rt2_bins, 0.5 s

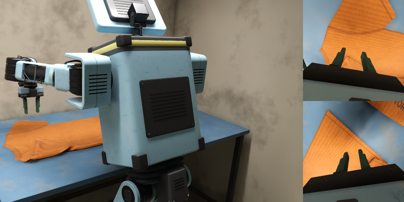R 532 -249 905, -3 2 -100, -59 -81 0, 29. L 600 240 921, -12 1 -99, -1 -100 -1, 47. Base. Camera -905 753 1437, 73 -63 -27, -64 -77 8

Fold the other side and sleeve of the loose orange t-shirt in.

0 161 129 127 127 125 60 180 168 127 126 128 76 126 146 128 128 128
